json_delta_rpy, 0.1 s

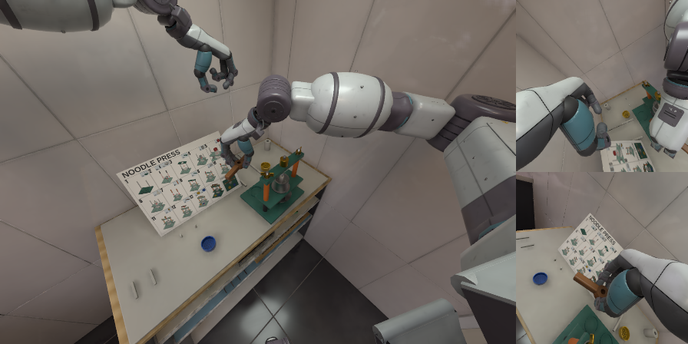R 563 -73 1135, -3 -5 -100, 63 77 -6, 22, tips 21 38 153, 34 80 154, 9 79 154. L 703 -50 1326, 0 1 -100, -52 86 1, 11, tips 24 -36 133, 26 -81 135, 9 -55 93. Base. Head -15 46. Camera 121 -21 1539, 67 -18 -72, -26 -97 0

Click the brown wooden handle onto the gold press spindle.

{"right": {"position": {"x": 2.4, "y": -24.1, "z": 5.0}, "rotation": {"roll": 0.3, "pitch": -0.6, "yaw": -3.0}, "grip": 0.06, "thumb": {"thumb_x": 1.0, "thumb_y": 0.8, "thumb_z": -0.1}, "middle": {"middle_x": 0.0, "middle_y": -1.1, "middle_z": -0.1}}, "left": {"grip": 0.09}}
